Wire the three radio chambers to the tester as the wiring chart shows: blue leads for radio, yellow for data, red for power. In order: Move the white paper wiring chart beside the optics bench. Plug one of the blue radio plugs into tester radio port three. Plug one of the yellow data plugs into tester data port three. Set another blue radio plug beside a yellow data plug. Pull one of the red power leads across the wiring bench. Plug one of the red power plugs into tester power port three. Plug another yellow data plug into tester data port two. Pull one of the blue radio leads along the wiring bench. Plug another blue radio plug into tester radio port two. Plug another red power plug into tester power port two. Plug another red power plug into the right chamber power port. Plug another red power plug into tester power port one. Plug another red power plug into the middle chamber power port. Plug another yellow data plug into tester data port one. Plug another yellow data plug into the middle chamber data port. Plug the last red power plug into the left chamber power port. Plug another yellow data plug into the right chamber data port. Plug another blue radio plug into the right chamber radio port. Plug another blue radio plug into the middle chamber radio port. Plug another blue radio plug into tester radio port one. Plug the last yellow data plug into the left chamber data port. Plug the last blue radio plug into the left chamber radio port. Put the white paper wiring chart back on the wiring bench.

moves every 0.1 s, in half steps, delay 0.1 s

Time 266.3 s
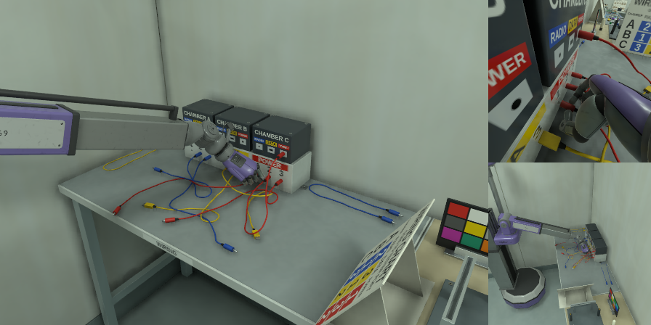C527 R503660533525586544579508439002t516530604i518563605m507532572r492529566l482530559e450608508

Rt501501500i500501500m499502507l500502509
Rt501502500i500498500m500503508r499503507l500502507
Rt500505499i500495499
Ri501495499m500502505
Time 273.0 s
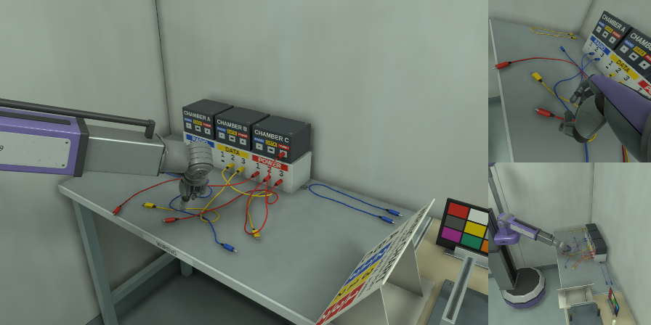C527 R451654487476597495492503600004t517531604i518564605m507537586r491531578l482532570e448597451

R490512496500484500500
R494508499500492500500
R498502499500496500500
hold
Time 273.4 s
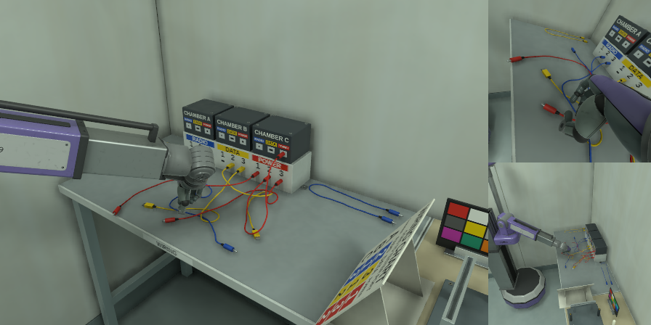C527 R450656486477597493483503599004t517531604i518564605m507537586r491531578l482532570e448599452

hold
hold
R483518494499498502500
R467536489497496501500
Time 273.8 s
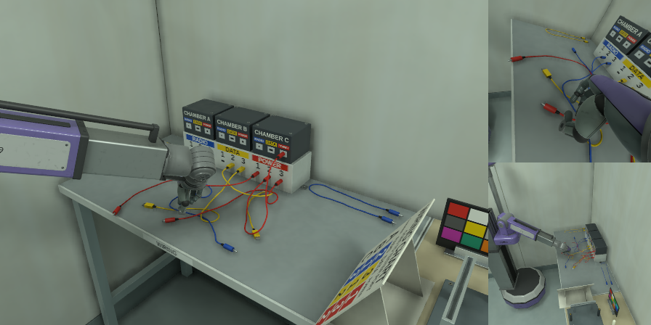C527 R448658485476597492483503598004t517531604i518564605m507537586r491531578l482532570e448600452

R465544488
R476538492
R489532495
R495528497t501502500i500499500
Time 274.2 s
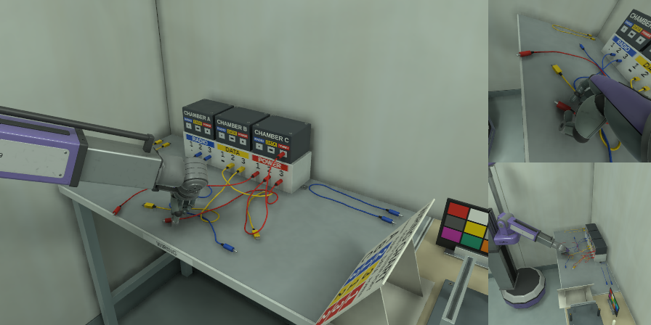C527 R444666484477597491482504598004t517531604i518564605m507537586r491531578l482532570e444606451

R498518499t500505500i500496499
R500510500
Rt500503500i500496500
Ri500497500
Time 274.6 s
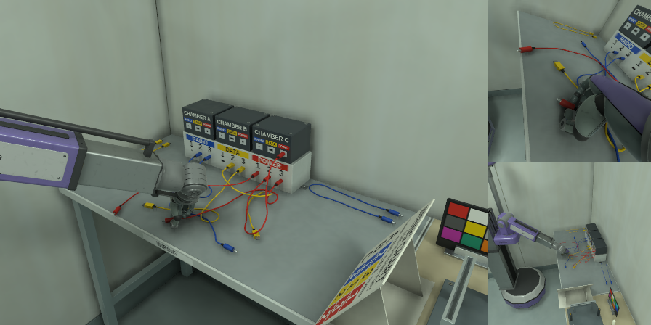C527 R444667484477597492482504598000t518535603i519561603m507537586r491531578l482532570e444608452

Rt500499500i500500501
Rt500502498i500497499m500499498r500499497l501500498
Rt500505497i501495498m500498496r500499496l501499496
R499504497t500506498i501495498m500498496r500499496l502499496
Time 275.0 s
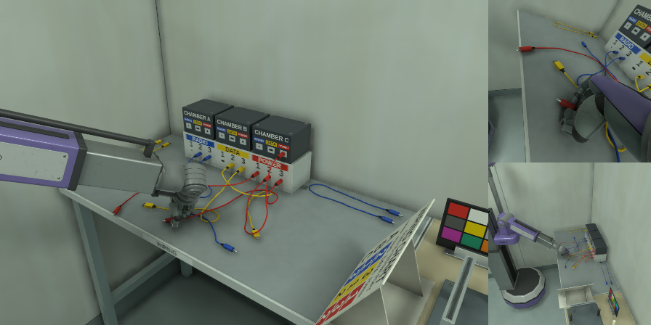C527 R444667485477597492482504598000t518536602i519559602m507535584r491531576l482532567e444608452

Rt500507498i501493498m500498496r500499496l502499496
Rm500498496r500499496l501500496
R499496497m500499496r500499496l501499496
R499490497i501493497m500499496r500499496l501499496
